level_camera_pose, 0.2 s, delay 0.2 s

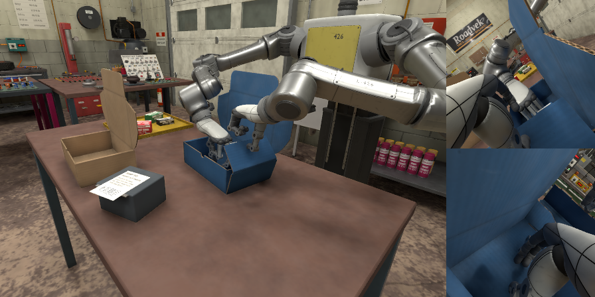R -7 366 779, 0 100 -1, 76 -1 -65, 31, tips 15 27 132, 25 72 134, 7 77 134, -11 44 70. L 58 252 670, -20 94 29, 53 35 -77, 27, tips 15 -21 122, 17 -81 124, 7 -47 81, -11 -44 71. Base. Camera 383, 0 38 93, 100 -1 0
R498591445500600499576499435031t500500500i500500500m500500500r500500500 L515563417480594529553535423027t500500500i500500500m500500500r500500500 B500500500

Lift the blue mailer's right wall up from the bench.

R499595445501600499576498436038t499497501i501506501m500501501 L507565428467582547547557433026t501498500i500501500
